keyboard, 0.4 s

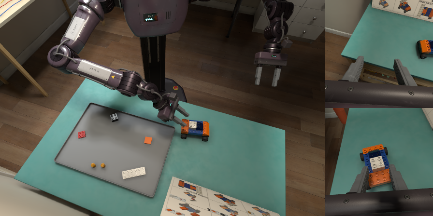R 96 702 362, 74 63 -24, -31 0 -95, 40. L 437 606 486, -10 64 -76, -99 -1 12, 60. Base. Camera 807, 0 86 51, 100 0 0

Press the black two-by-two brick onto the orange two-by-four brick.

R> a91 f6 w15 i1 e14 j1 z4
